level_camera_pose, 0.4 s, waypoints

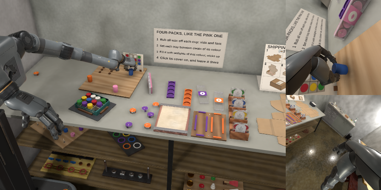R -324 566 635, 0 100 0, 98 0 -19, 96, tips 17 -13 122, 29 106 123, 6 107 125, -18 107 121. L -115 1025 1757, -3 86 51, -98 7 -17, 16, tips 17 -24 123, 25 -68 125, 6 -44 72, -13 -40 64. Base. Camera 1883, -2 58 81, 100 3 0
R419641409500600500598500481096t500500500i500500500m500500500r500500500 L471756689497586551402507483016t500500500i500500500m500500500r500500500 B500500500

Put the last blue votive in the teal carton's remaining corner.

L469749686497586550402507482001t501490498i499510498m500500495r500500495
